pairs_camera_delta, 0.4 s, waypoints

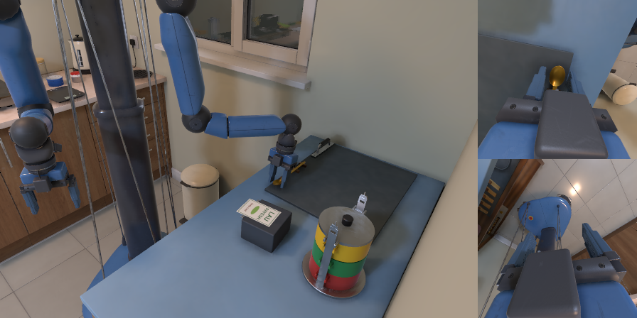R -500 126 857, -3 85 53, -96 12 -25, 94. L 145 83 1162, -15 90 41, -76 -37 54, 45. Base. Camera 716, 3 -85 -53

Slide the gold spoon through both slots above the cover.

R: position x=+0 y=+0 z=+0 | L: position x=+0 y=+2 z=+1 rotation rx=+0.3 ry=-0.1 rz=-0.4 grip=-25 | base forward=+0 left=+0 turn_left=+0.0
